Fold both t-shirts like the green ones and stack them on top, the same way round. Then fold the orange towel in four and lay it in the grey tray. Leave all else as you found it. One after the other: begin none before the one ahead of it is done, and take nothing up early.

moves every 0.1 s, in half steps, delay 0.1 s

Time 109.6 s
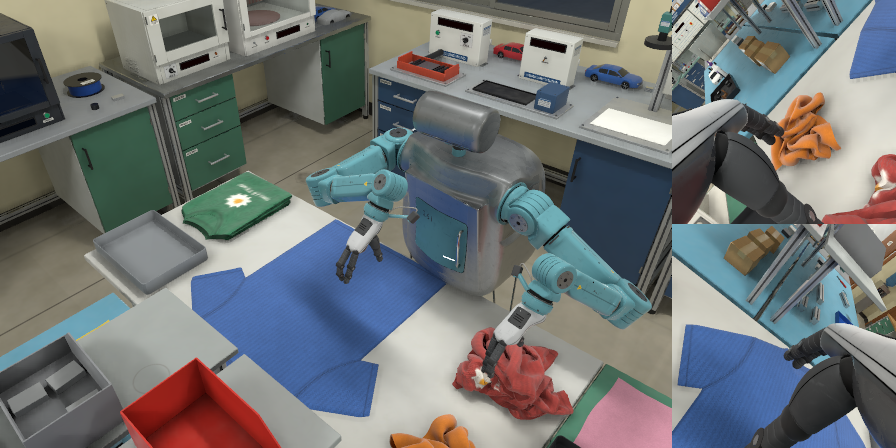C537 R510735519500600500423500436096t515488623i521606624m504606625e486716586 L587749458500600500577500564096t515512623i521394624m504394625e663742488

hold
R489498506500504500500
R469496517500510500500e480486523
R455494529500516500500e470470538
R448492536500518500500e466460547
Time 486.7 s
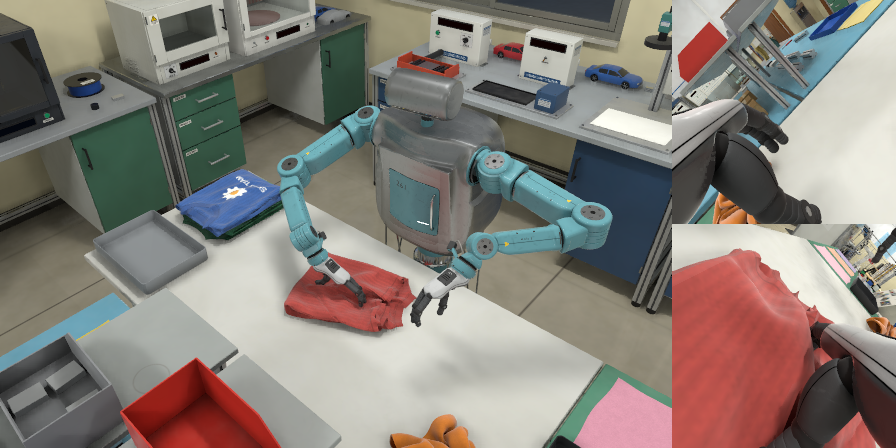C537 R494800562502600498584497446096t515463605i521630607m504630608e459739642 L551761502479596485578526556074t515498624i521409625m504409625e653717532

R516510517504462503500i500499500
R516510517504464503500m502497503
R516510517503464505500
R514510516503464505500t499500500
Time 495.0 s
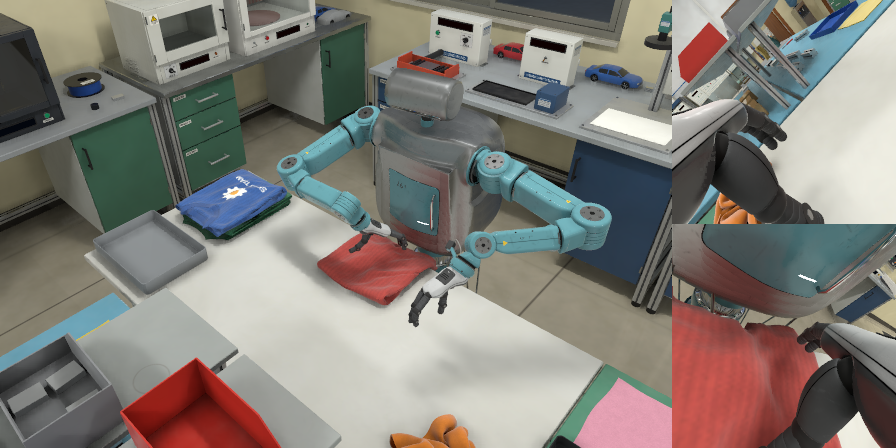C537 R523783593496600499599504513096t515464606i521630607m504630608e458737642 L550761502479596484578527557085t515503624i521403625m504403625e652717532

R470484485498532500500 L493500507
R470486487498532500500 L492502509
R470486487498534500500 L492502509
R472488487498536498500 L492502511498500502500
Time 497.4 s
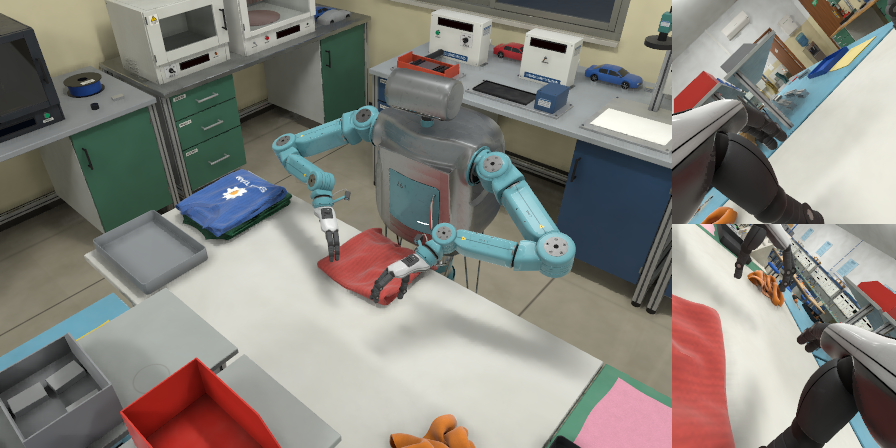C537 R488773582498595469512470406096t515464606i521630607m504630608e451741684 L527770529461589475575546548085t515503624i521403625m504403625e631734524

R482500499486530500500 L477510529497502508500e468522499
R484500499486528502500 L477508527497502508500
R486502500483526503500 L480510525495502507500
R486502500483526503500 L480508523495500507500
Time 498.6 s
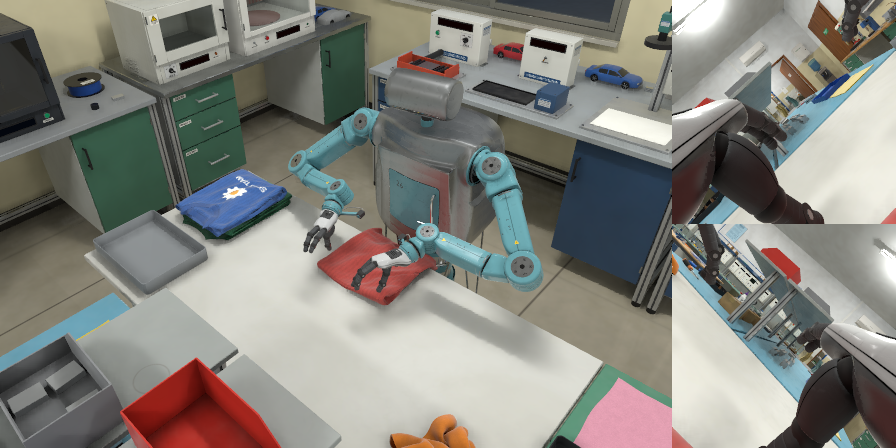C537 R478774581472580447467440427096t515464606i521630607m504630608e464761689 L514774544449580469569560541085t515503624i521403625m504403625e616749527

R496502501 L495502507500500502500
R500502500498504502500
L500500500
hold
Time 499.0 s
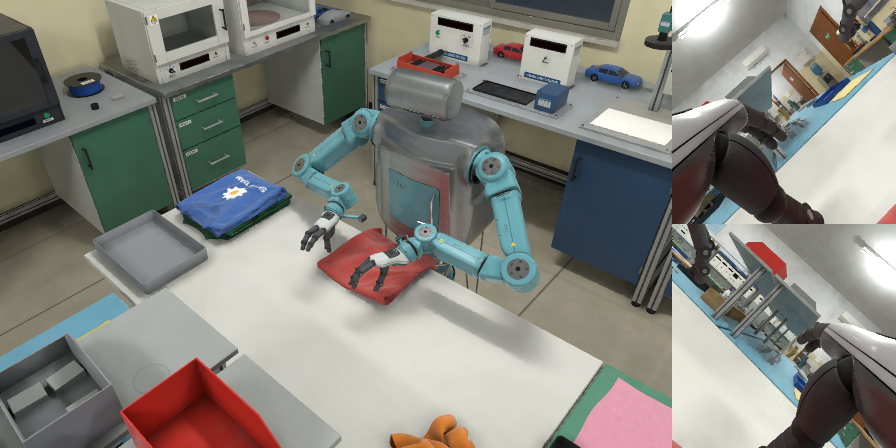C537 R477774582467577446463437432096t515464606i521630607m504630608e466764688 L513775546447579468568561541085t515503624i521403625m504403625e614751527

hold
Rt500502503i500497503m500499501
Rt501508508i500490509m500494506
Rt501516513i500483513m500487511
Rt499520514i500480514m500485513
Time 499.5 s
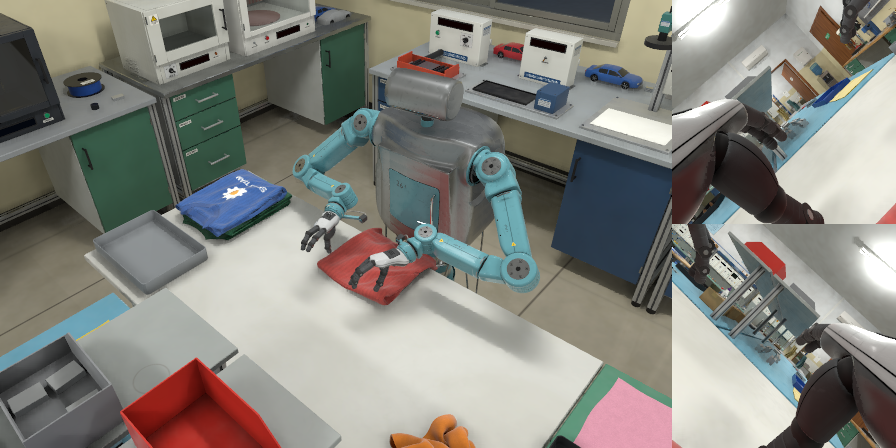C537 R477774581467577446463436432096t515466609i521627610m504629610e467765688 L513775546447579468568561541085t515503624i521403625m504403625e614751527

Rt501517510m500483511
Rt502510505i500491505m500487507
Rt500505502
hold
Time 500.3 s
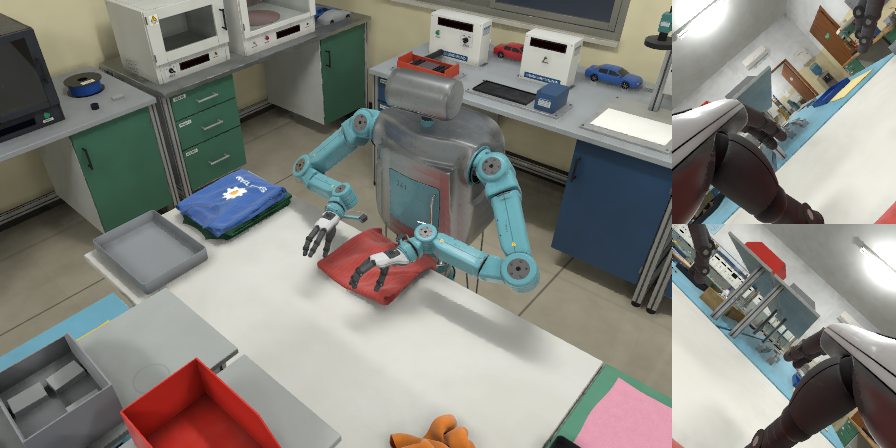C537 R477774582467577446463437432096t515488623i521604625m504607625e467765689 L513775546447579468568561541085t515503624i521403625m504403625e615751528

B463500500
B454499500
B447499500
B441499500
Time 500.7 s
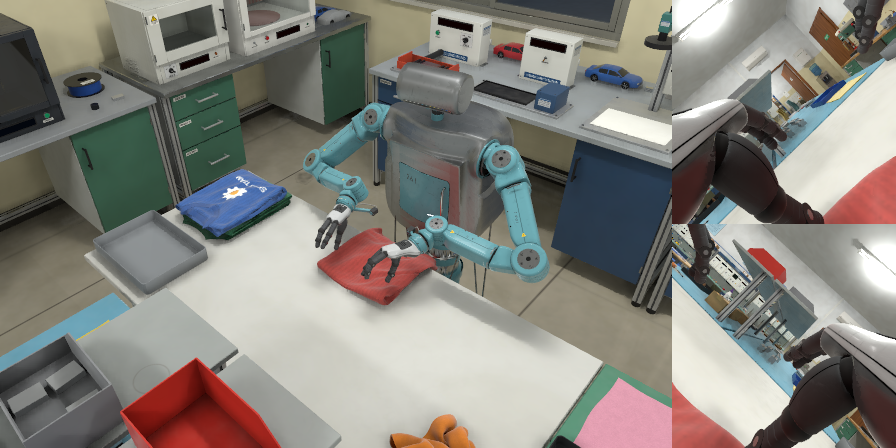C537 R488774593467577446463437432096t515488623i521604625m504607625e478765700 L524775557447579468568561541085t515503624i521403625m504403625e625751539

B437500500
B434500500
B434499500
B437499499
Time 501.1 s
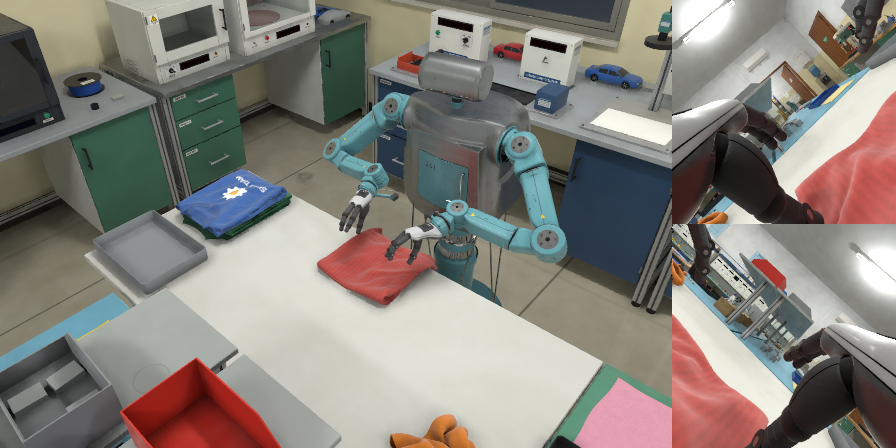C537 R507774613467577446463436432096t515488623i521604625m504607625e497765720 L543775577447579468568561541085t515503624i521403625m504403625e644751559

B441499499
B446500500
B452500500
B461500500
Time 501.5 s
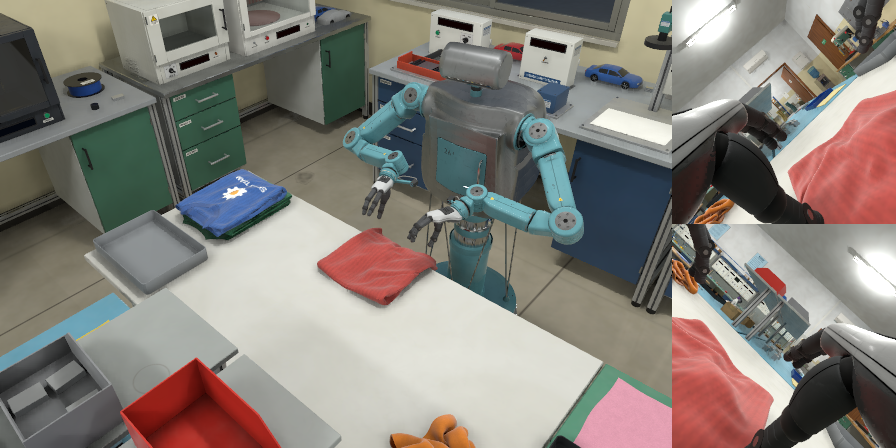C537 R525774633467577446463436432096t515488623i521604625m504607625e515765740 L561775597447579468568562540085t515503624i521403625m504403625e662751579

B471499500
B482499500
B492500500
hold
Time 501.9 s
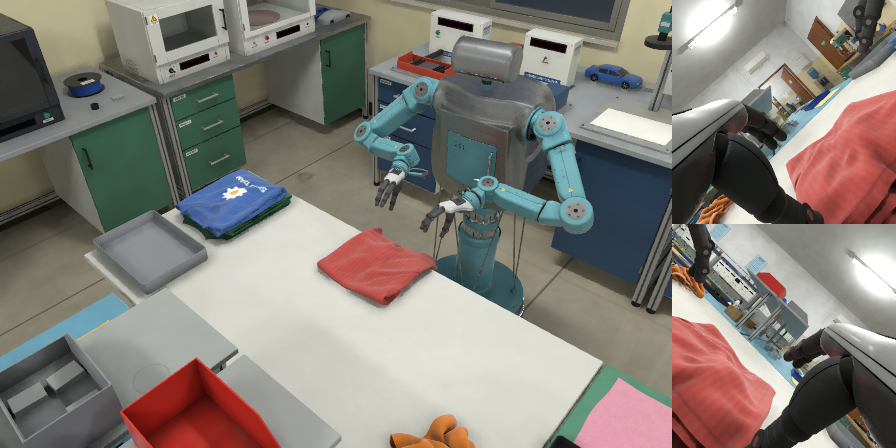C537 R535774643467577446463436432096t515488623i521604625m504607625e524765750 L570775607447579468568562540085t515503624i521403625m504403625e672751589

hold
hold
hold
hold
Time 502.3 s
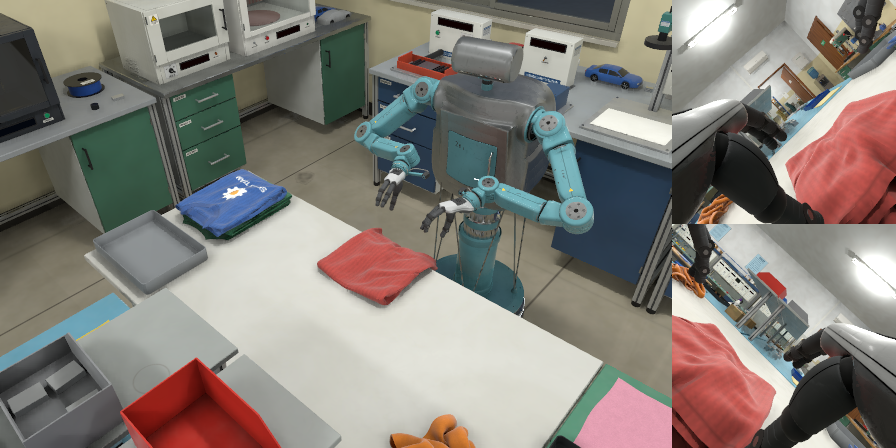C537 R535774643467577446463436432096t515488623i521604625m504607625e524765750 L570775607447579468568561540085t515503624i521403625m504403625e672751589

hold
R504512503493500503500 L505510505495500507500t500504500i500496500m500495500
R509522508485500508500 L509522509492500515500t500509499i500491499m500490501
R513532510480500509500 L512530512489500520500
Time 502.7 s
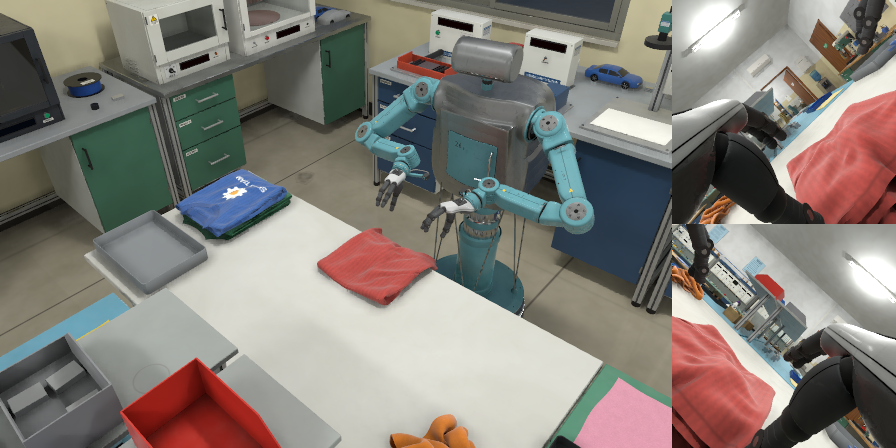C537 R535776643466575443464434434096t515488623i521604625m504607625e525765751 L571777608445576467566565539090t515505624i521401625m504401625e673752589

R511538508476500510500 L513534510486500524500m500495500
R509542506474498512500 L513540510483500528500
R509546506471498516500 L509542509483500530500
R505548505469500515500e535522512 L507546507481500531500e500534528
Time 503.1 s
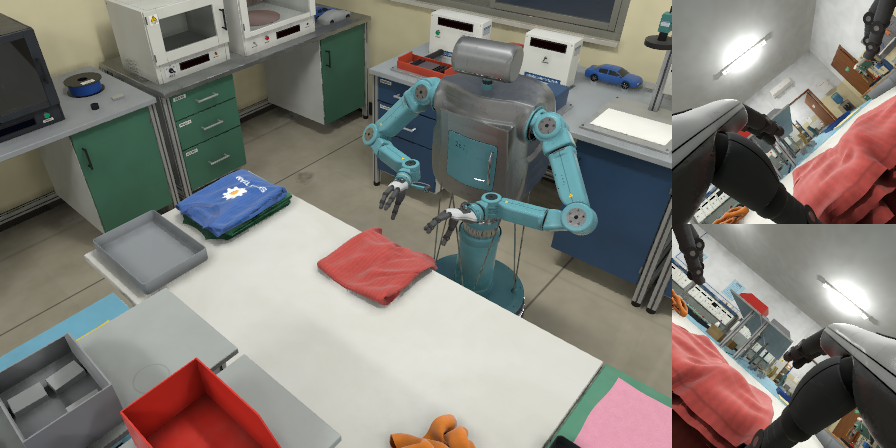C537 R537783644460560431471420447096t515488623i521604625m504607625e533770758 L573784610432561459552579531096t515512623i521394624m504394625e678759595

R503548505469500515500 L504546503481500531500
R500548500469498517500 L500546500481500531500
R498548498469498517500 L498546498481500531500
R495542495471500516500 L497544495483500528500
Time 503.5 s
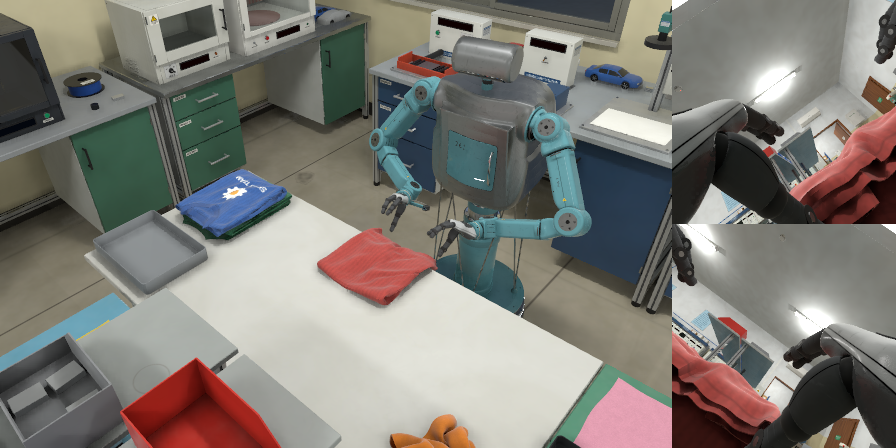C537 R537793645455538419482407467096t515488623i521604625m504607625e539775758 L573793610421537452532593519096t515512623i521394624m504394625e676767601

R493538493473500514500 L495542493486500526500
R493534493478500513500 L493536491486500522500
R493528495482500511500 L493528491489500517500
R494516497491500507500 L497516495494500509500
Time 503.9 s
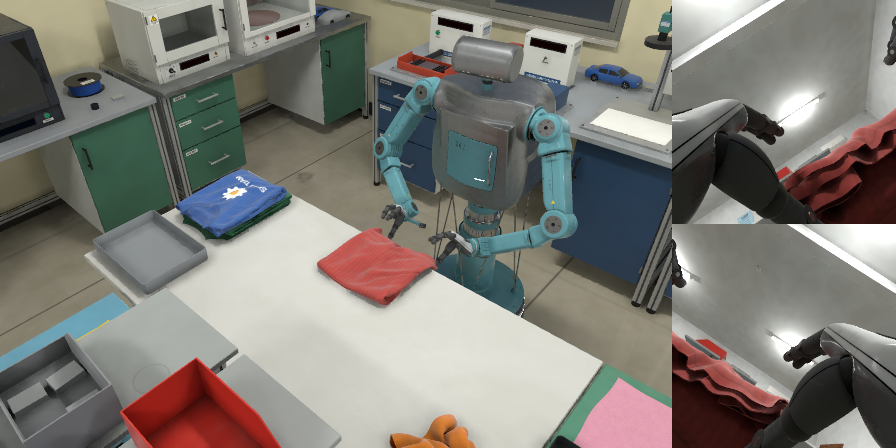C537 R536800643452517414491401485096t515488623i521604625m504607625e543779749 L572800608415517450514599508096t515512623i521394624m504394625e669773608

hold
hold
hold
hold
hold
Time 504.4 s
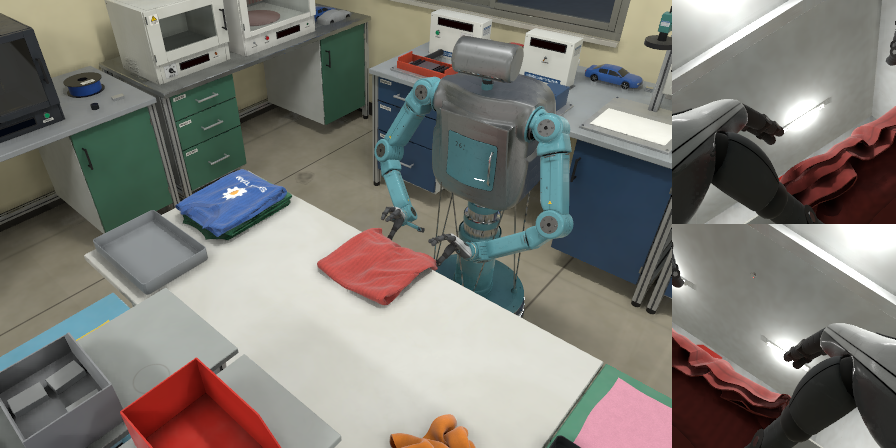C537 R535801643452514414493401488096t515488623i521604625m504607625e544780746 L571801608415514449512599507096t515512623i521394624m504394625e667775610

L498500498
R498502498
hold
hold
hold
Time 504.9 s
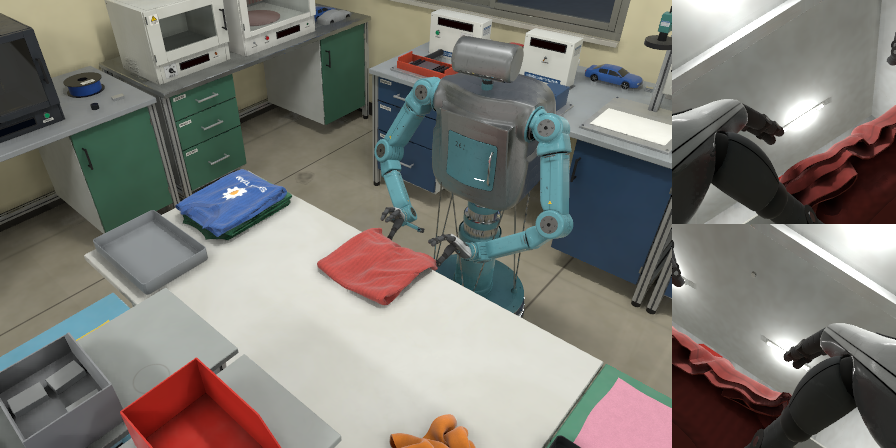C537 R535801643452514414493401487096t515488623i521604625m504607625e544780746 L571801608415514449512599507096t515512623i521394624m504394625e666775610

R490512496491500503500 L496514489497500508500
R479526491485500508500 L490528476492498513500
R470528483482500509500 L485530469492498515500
R469522481484500510500 L483524469491500517500
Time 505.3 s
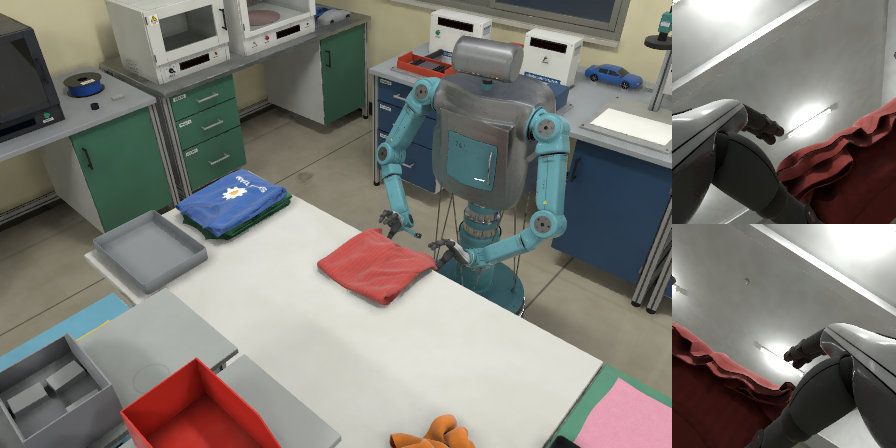C537 R532805641451506413497400495096t515488623i521604625m504607625e546781741 L570805604415507448506600503096t515512623i521394624m504394625e663777612

R471516479485500508500 L482516471489500517500
R473512479485500508500 L480510473492500515500
R475506480487502506500 L480506474494498511500
R479500480491502505500 L481500479495498507500
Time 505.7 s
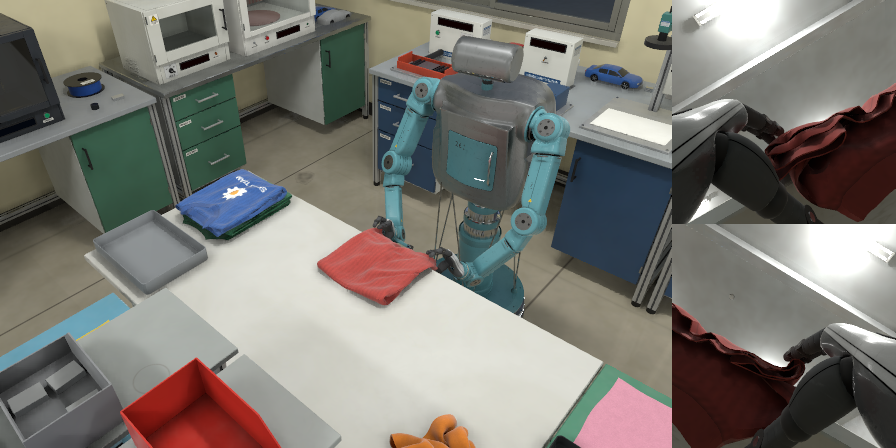C537 R526807637452492413503400507096t515488623i521604625m504607625e550782725 L566807598414493449494600497096t515512623i521394624m504394625e650779620

R484494485 L484492485
R491488491 L489488492500500502500
R497492495 L494492497500500500500
R498498498
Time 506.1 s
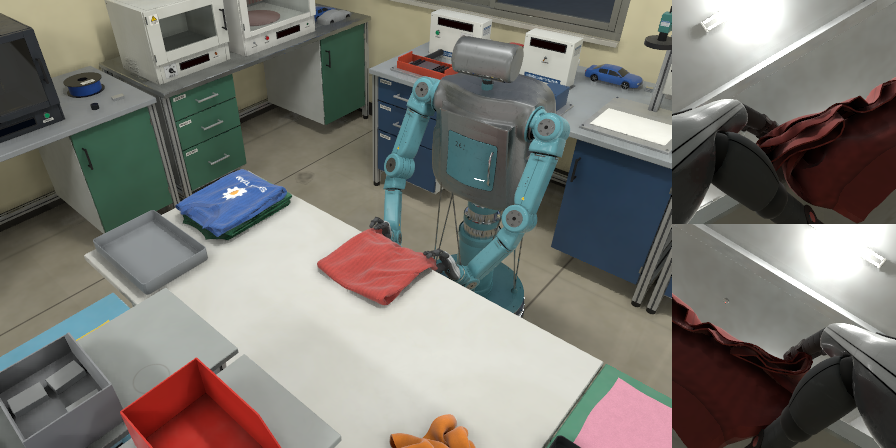C537 R523805634451489413505401510096t515488623i521604625m504607625e552781717 L563805596415489449491599495096t515512623i521394624m504394625e643779624

hold
hold
hold
R500492500t500506501i500498500m500498500 L498492502t500494501i500501500m500502500
R500482500502498502500t500509501i500495500m500494500 L495482503t500491501i500505501m500505500
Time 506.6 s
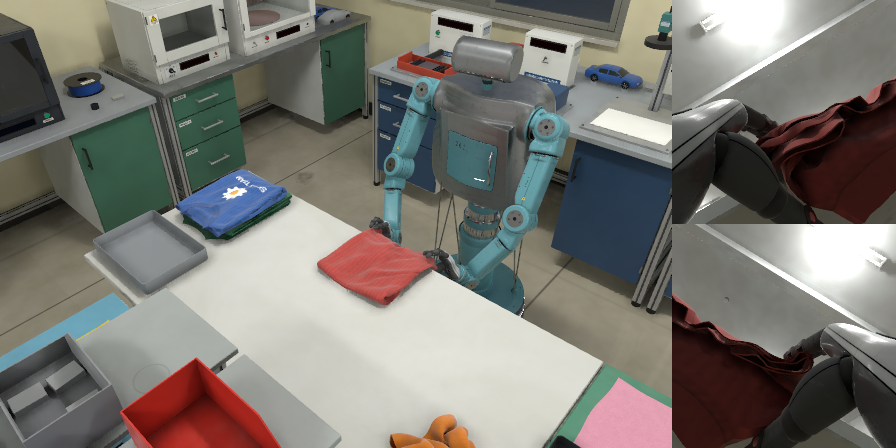C537 R523805634451489413505401510096t515488623i521604625m504607625e552781718 L563805596415490449491599495096t515512623i521394624m504394625e643779623

R500476500 L495476505502500498500i500505501m500505500
R504476499504500499500t500506500m500494500 L495476507t500494500i500508501m500505500
R506476501t500506500m500494500 L497476508503500496500t500494500m500505500
R508478503504500499500t500506500m500494500 L498476510t500494500i500505500m500505500
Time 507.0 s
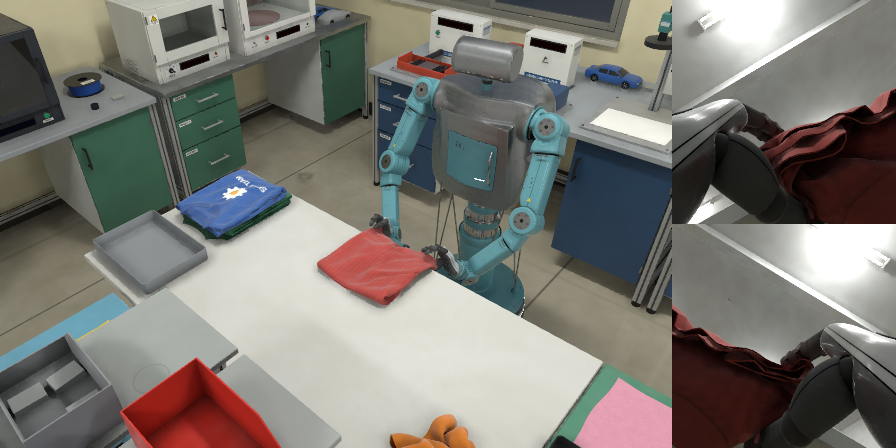C537 R524801634452491413505400508086t515497624i520596627m504601625e547781724 L562801597415491449492600496088t515503624i521400625m504399625e648778618

R508480503507500497500t500506500i501508498m500495500 L500480510503500494500t500493500i500504500m500505500
R510484504507500495500t500507500m500495500 L502484512503500492500t500493500i500504500m500505500
R511486508505500497500t500506500m500495500 L504486515503502494500t500497500i500504500m500505500
R511488508504498499500t500501500m500495500 L503488517503502496500t500498500i500504500m500505500
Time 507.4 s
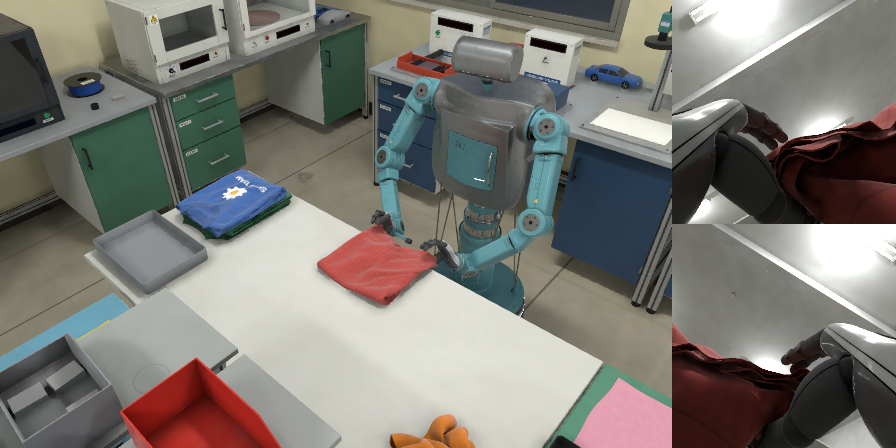C537 R525797634451496413502400503079t515503624i521600626m504594625e544780732 L562797599415496448497600498076t515497624i521407626m504405625e653776613

R509490508507498497500m500495500 L504490511503500494500i500504500m500505500
R507492505507500495500i500501500m500495500 L505492507503500492500i500504500m500505500
R505492505507500495500m500495500 L503492505505500493500i500504500m500505500
R504492503507500495500m500495500 L501492504505500493500i500504500m500505500
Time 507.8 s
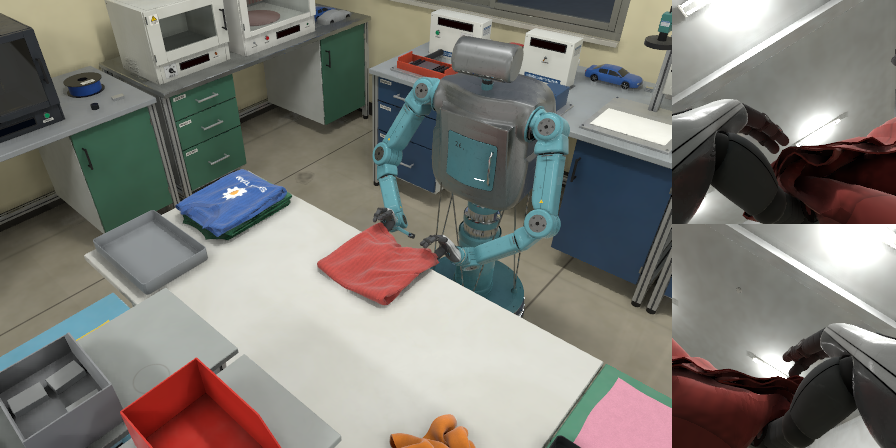C537 R527795636452501413500400499075t515505624i521603625m504588625e542780737 L563795601414501448501600501069t515495624i521412626m505411625e658775610

R500492500509500497500m500495500 L500492502505500493500i500504500m500505500
R499492496509500497500m500495500 L498492498503500492500i500504500m500505500
R495494495507500497500m500495500 L495494495503500494500i500505500m500505500
R493496493505500497500m500495500 L493496493503500494500i500505500m500505500e498490488
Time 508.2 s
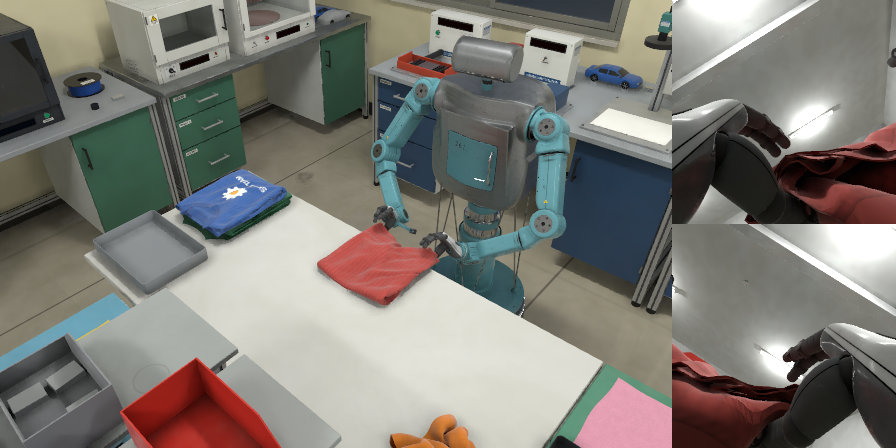C537 R528793636452508413497400493072t515505624i521603625m504582625e540779741 L563793602415508448507600504063t515495624i521416626m505417625e661773608

R493498493505500497500m500495500 L493496493503502496500i500505500m500505500
R495496495m500495500 L495496493503500496500i500505500m500505500
R496496497504500499500m500495500 L496498497503500496500i500505500m500505500
R496496497504500499500m500495500 L496496497503500496500i500505500m499505500
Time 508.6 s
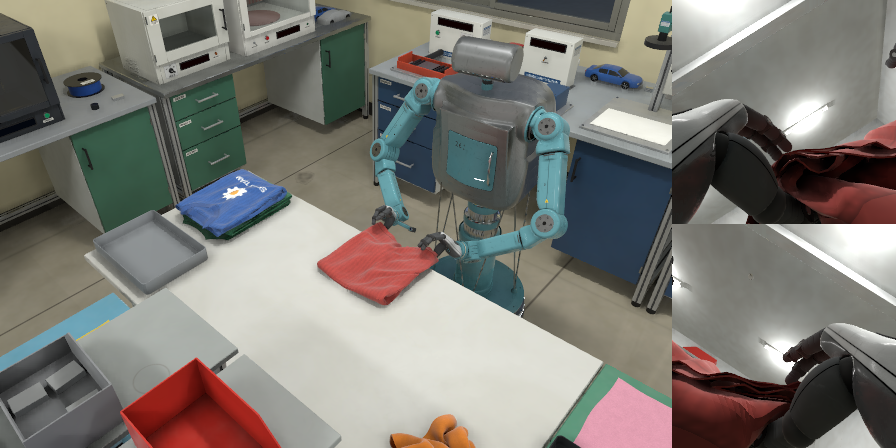C537 R526793635452512413495401490069t515504624i521603625m504576625e539778741 L561793601415512449510599506057t515495624i521422626m505423625e661772606

R498498498505500497500m500495500 L496498497503500496500i500506500m499505500
R498498498m500495500 L498498498503500494500i500506500m500505500
R498498498504500499500m500495500 Li500506500m500505500
R498498498504500499500m500495500 L498498498503500496500i500506500m500505500
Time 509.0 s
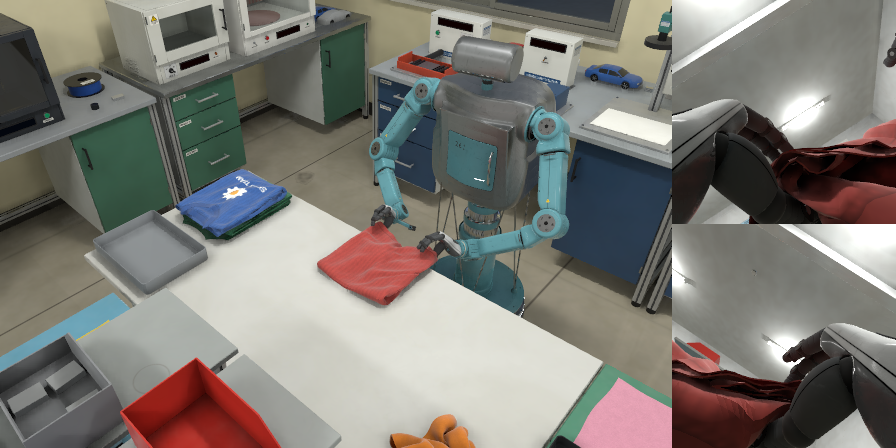C537 R526792634452515414493401487066t515504624i521603625m504570625e539777742 L561792600415516449513599508051t515495624i521429626m504429625e662771605

R498500500505500497500m500495500 L498500498503500496500i500506500m500505500
R498502500m500495500 L498500498501500496500i500506500m500505500
R500502498504500499500m500495500 L498500498501500496500i500506500m500505500
R500502498505500497500m500495500 L498502498503500496500i500506500m500505500
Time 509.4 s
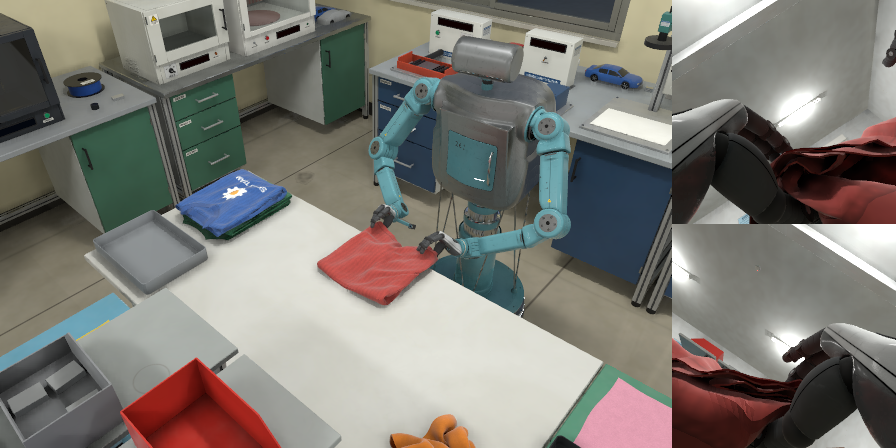C537 R525792634452518414491402484063t515504624i521603625m504564625e538777743 L560792600416519449516598510044t515495624i521436626m504435625e662770604

R498502500505500497500m500495500 L498502498503500496500i500506500m500505500
Rm500495500 L498502500503500494500i500506500m500505500
R498502500504500499500m500495500 L500502500i500506499m500505500
R500504500m500495500 L502504500503500496500i500507499m500505500
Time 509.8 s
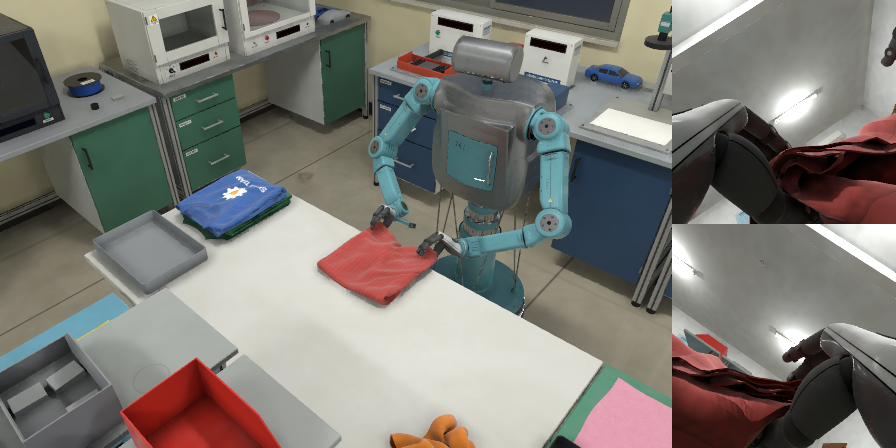C537 R525793634452522415490402481061t515504624i521603625m504558625e538777744 L560793599416522450519598511038t515495624i521443626m504441625e663770604

R500502500502500498500m500495500 Li500506499m500505500
R500502500m500495500 Lm500505500
Rm500495500 Li500504500m500505500
Rm500495500 Li500503500m500505500
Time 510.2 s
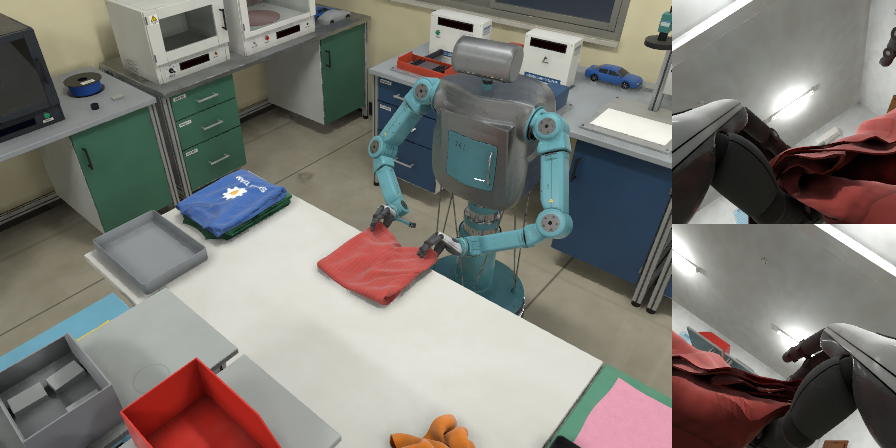C537 R525793634453524415489403479058t515504624i521603625m504552625e538777744 L560794599417524450521597513031t515495624i521450625m504447625e664770604

Rt500509500i500497501m500499499 Lt500493500i500501500m500501499
Rt501521499i499489503m500496497 Lt501481499i499506497m500503497
Rt502533496i499480504m500493495 Lt501468496i498514494m501508496
Rt502531494i499479502m501490495 Lt502463492i498518490m501512495
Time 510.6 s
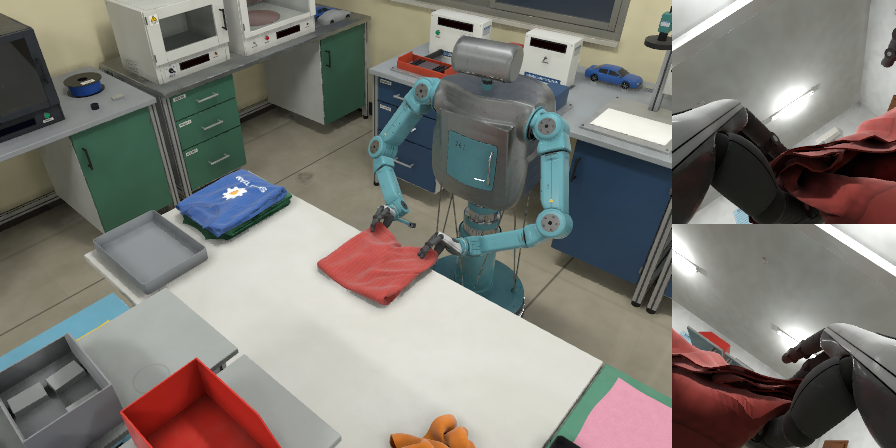C537 R525794634453524415489403479046t515512624i521599626m504548624e538777744 L560794599417524450521597513021t515489624i521455624m504451624e664770604

Rt501523493i500482499m501491496 Lt502470492
Rt500516495i500488497 Lt502472492m500508497
Rt500514495i500493496 Lt502472491
Rt500525492i500486494 Lt502471490i498516491m500507496
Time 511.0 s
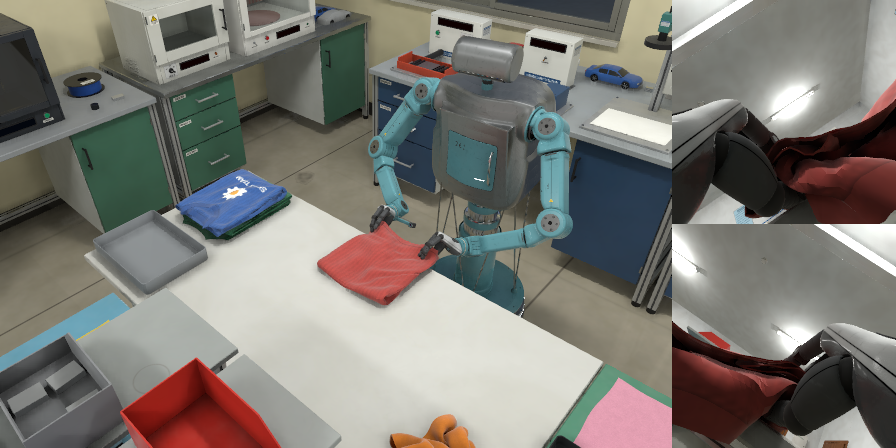C537 R525794634453524415489403479010t518534621i520574628m503546624e538777744 L560794599417524450521597513004t517476624i520457623m505457623e664770604

hold
Ri500491497m502490495
Ri500496499 Lt501471490
hold
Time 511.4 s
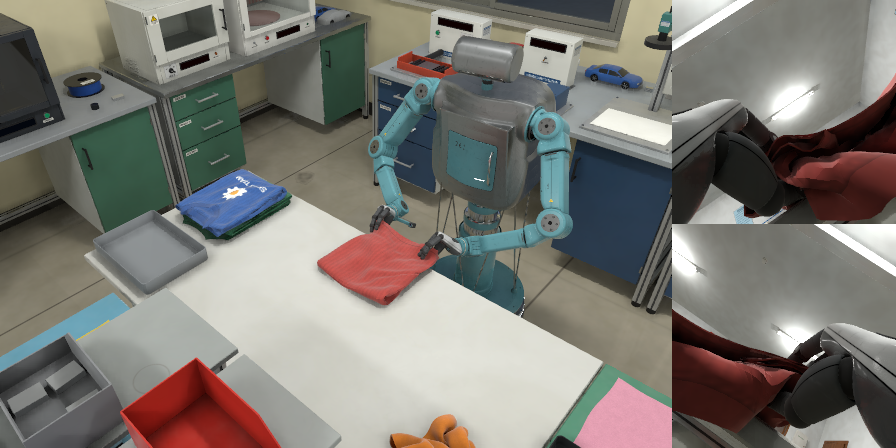C537 R525794634453524415489403479000t520542621i520565624m503549626e538777744 L560794599417524450521597512003t517475623i521456623m505457624e664770604

hold
Ri500494498m502487492 Lt501471490
hold
Rt498517492
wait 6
R500498500 L500498500
R498486500502500498500 L498486498502500498500
R496470499505500497500 L497472495503500494500
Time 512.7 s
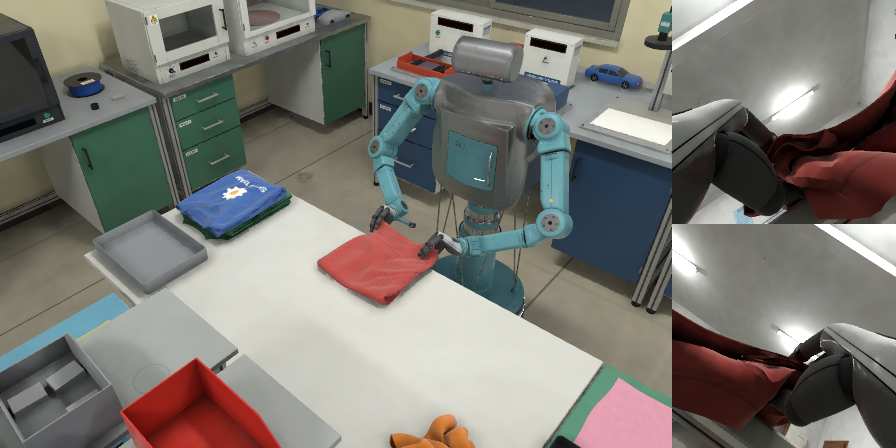C537 R525793634453524415489403479000t521543621i520566624m503549626e538777744 L560793600417524450521597512003t517474624i521456623m505457624e664770604

R494460497507500495500 L495462493503500492500
R493456495507500493500 L495458493505502493500
R493450493509500493500 L493452493506502491500
R493446493511500494500 L493446491506500489500
